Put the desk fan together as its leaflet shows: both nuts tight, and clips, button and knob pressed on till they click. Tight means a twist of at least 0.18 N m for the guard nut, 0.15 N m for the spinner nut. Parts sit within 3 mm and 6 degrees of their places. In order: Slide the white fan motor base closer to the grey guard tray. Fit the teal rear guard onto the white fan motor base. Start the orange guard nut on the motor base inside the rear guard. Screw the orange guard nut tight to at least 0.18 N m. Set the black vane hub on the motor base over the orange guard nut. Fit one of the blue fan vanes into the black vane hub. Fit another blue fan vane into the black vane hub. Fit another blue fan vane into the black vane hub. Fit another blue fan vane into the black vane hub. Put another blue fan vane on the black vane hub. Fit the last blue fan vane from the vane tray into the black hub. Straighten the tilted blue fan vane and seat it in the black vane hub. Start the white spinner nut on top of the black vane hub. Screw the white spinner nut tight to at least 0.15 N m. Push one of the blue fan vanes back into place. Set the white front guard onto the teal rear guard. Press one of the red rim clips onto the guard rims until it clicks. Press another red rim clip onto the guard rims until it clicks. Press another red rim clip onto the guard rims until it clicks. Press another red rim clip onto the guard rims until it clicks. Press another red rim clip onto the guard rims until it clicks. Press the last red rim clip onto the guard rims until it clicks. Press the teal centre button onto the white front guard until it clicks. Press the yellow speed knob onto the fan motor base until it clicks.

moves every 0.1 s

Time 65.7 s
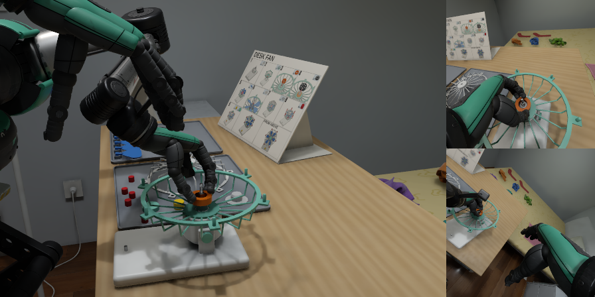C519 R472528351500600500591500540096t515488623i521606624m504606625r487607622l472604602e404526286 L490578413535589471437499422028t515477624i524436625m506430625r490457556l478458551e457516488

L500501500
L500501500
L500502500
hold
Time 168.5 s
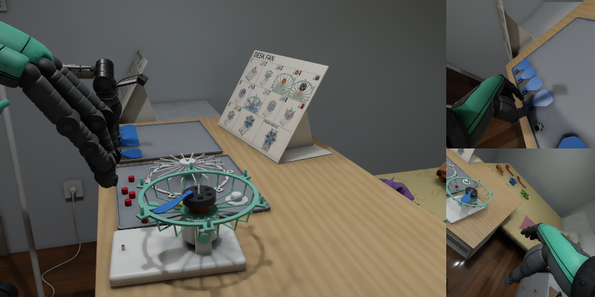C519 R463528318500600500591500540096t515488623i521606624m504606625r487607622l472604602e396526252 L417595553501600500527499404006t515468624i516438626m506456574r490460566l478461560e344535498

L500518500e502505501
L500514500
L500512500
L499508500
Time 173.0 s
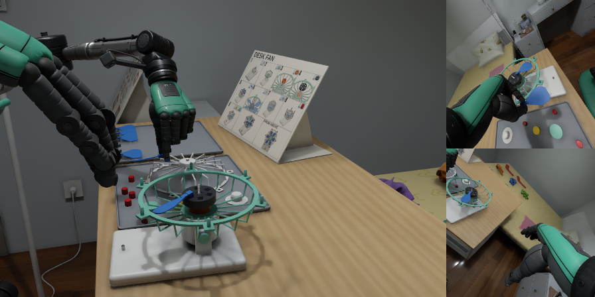C519 R463528318500600500591500540096t515488623i521606624m504606625r487607622l472604602e396526252 L473568436494600493461504592000t515465624i516444625m507456565r490458557l478458552e399530505

L529487444499542500500e583488464
L524494451499540500500
L518506461499537500500
L510516478499527500500
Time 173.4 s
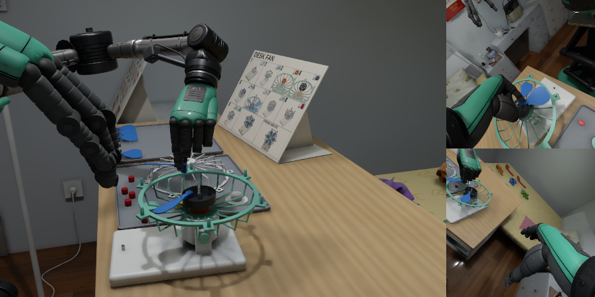C519 R463528317500600500591500540096t515488623i521606624m504606625r487607622l472604602e395526252 L483566415491600497517504598000t515465624i516444625m507456565r490458557l478458552e429527488

L504519492500514500500
L500514500500505500500
hold
hold
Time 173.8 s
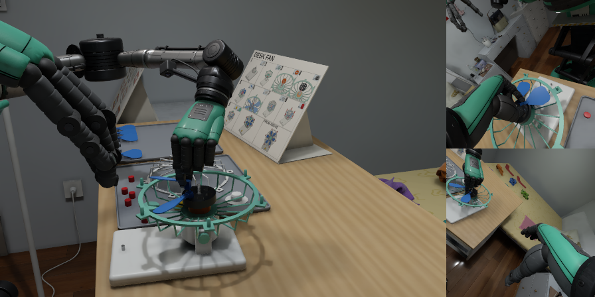C519 R463528318500600500591500540096t515488623i521606624m504606625r487607622l472604602e395526252 L484572414490599498530505595000t515465624i516444625m507456565r490458557l478458552e433530484

hold
hold
L501500500501499500500
L502501499
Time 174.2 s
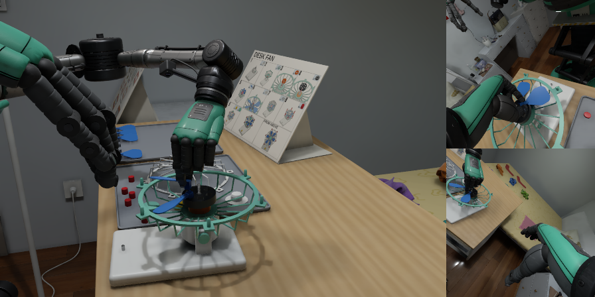C519 R463528318500600500591500540096t515488623i521606624m504606625r487607622l472604602e395526252 L484572413490600499530504595000t515465624i516444625m507456565r490458557l478458552e433530484

L501502499501499501500
L500503500
L500503500
L500502500
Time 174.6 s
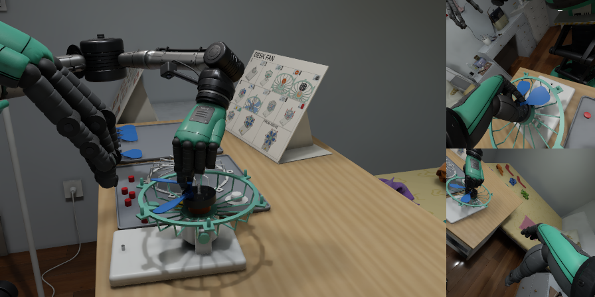C519 R463528318500600500591500540096t515488623i521606624m504606625r487607622l472604602e395526252 L485573413489599500529503596000t515465624i516444625m507456565r490458557l478458552e433530483

L500501500t500493498i501506498r500499500
L500501500
L500501500
L500501500
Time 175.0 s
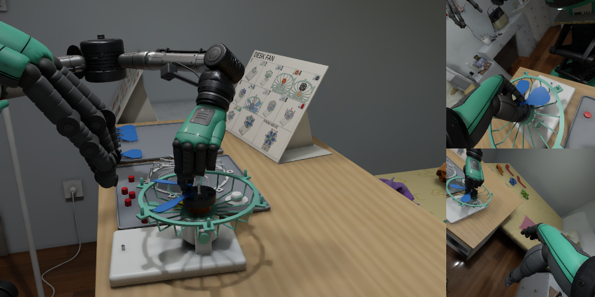C519 R463528318500600500591500540096t515488623i521606624m504606625r487607622l472604602e395526252 L485574413489599500529503596000t515465624i516444625m507456565r490458557l478458552e433530483

L499501500
L499502500
L500503500
L500503500
